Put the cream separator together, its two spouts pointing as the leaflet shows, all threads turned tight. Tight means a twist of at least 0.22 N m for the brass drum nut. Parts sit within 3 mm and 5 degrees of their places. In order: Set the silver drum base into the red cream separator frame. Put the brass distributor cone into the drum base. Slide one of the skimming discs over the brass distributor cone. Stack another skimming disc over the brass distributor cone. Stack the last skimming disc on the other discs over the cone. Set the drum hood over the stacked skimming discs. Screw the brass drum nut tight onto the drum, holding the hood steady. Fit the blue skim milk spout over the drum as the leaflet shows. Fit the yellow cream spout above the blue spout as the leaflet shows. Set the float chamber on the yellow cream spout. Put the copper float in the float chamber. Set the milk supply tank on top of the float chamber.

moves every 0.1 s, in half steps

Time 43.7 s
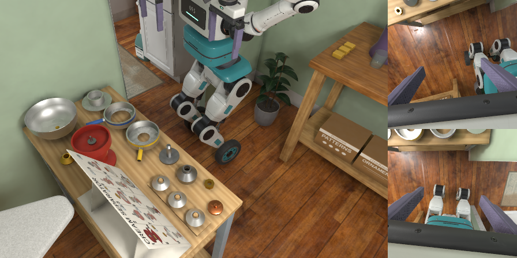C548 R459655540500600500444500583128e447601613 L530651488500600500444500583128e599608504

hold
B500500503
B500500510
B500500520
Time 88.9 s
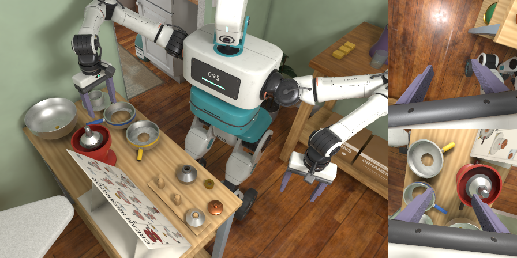C548 R420690445500600500439500421090e418628520 L592715373500600500407500537088e651629415

B500500480
L498500501 B500500465
R501500502 B500500453
R501500502 B500500443
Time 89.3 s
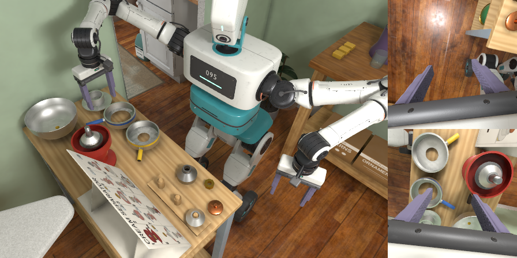C548 R417690458500600500431500427090e422628532 L580715369500600500411500546088e644629405

L498500499 B500500436
R499500502 B500500431
L500500500 B500500429
B500500430
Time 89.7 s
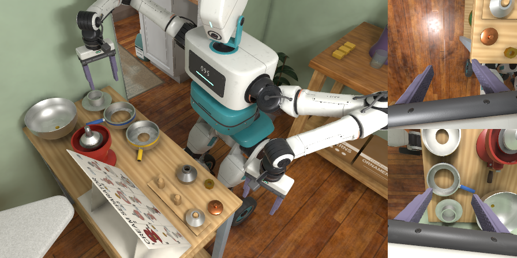C548 R414690485500600500418500443090e435628557 L555715364500600500422500563088e625629385

B500500434
B500500441
B500500450
R499500498 B500500462
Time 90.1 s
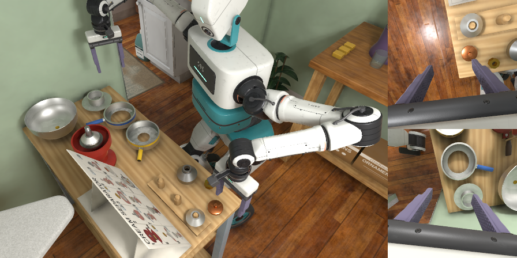C548 R417690509500600500409500460090e450628576 L532715364500600500436500576088e605629372

L502500499 B500500475
B500500488
R501500498 L502500499
hold
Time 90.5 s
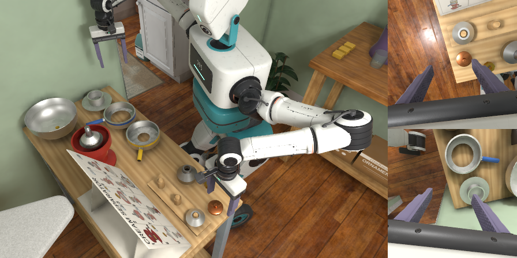C548 R418690515500600500407500464090e455628580 L527715365500600500439500580088e600629369

R499500498
hold
hold
hold
R500494500 L500494500
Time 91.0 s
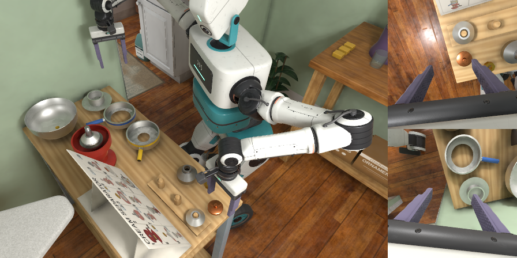C548 R418690514500600500407500464090e454628580 L527715365500600500439500579088e600629369

R500482500e500482500 L500482500e500482500
R500468500e500466500 L500468500e499464498
R500458500e500458500 L500458500e500458500
R500450500e502458499 L500450500e502460501
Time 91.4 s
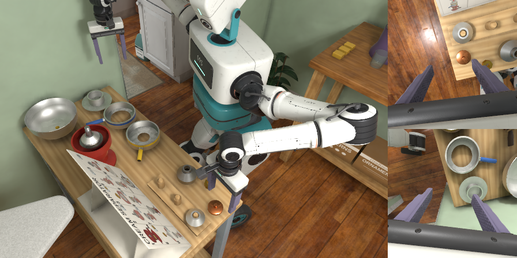C548 R418684514500600500407500464090e454622580 L527708365500600500439500579088e600623369

R500452500e502458499 L500452500e502460501
R500460500e500460500 L500460500e500460500
R500464500e500462500 L500464500e500460500
R500462500e500462500 L500464500e500462500
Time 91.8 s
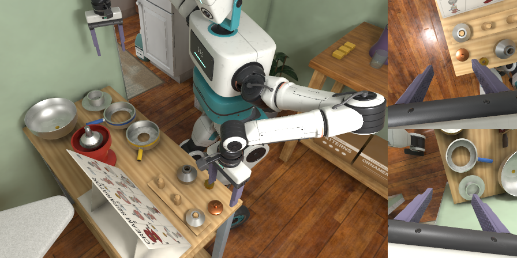C548 R418674514500600500407500464090e454613580 L527698364500600500439500579088e600614370

R500462500e500462500 L500464500e500462500
R500462500e500462500 L500462500e500462500
R500464500e500462500 L500462500e500462500
R500464500e500462500 L500464500e500462500
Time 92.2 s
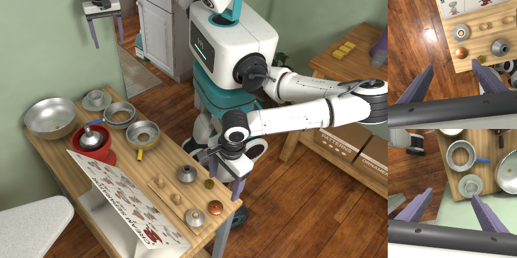C548 R418666514500600500407500464090e454604580 L527691364500600500439500579088e600605370

R500466500e500464500 L500466500e499464498
R500474500e499466502 L500474500e499464496
R500486500e499480502 L500486500e499476496
hold
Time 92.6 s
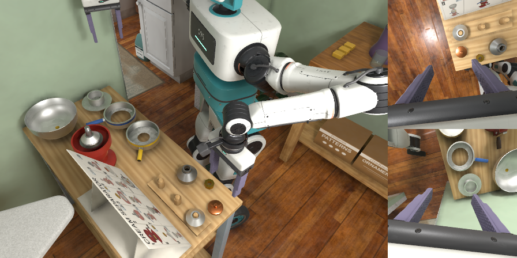C548 R418659514500600500407500464090e454597580 L527684364500600500439500579088e600598369

R500500500
hold
hold
L492518500500498500500
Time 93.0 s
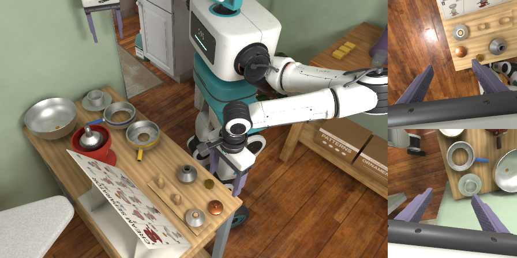C548 R418659514500600500407500464090e454597580 L527684365500600500439500579088e600598369

L481540499
L472562497500496500500
L464576498500494500500
L462584498500494500500
